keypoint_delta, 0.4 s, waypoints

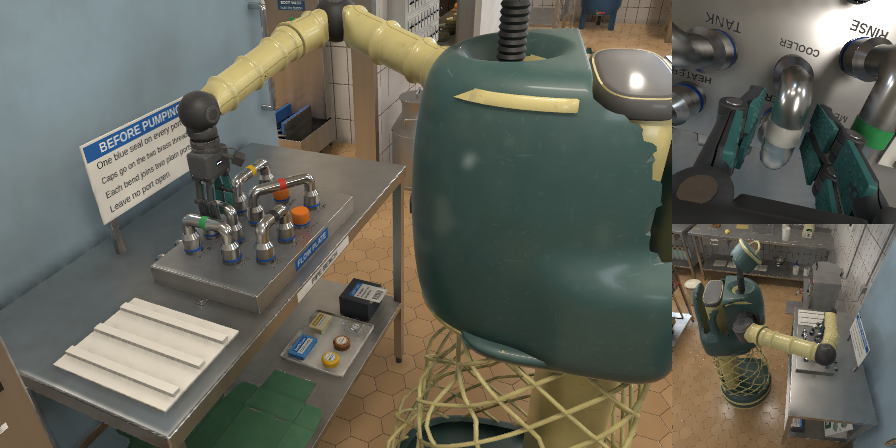R -312 622 1138, 0 100 0, -45 0 -89, 46. Base. Camera 750, -3 51 86, 100 6 0

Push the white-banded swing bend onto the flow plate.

R500494500 B500500500
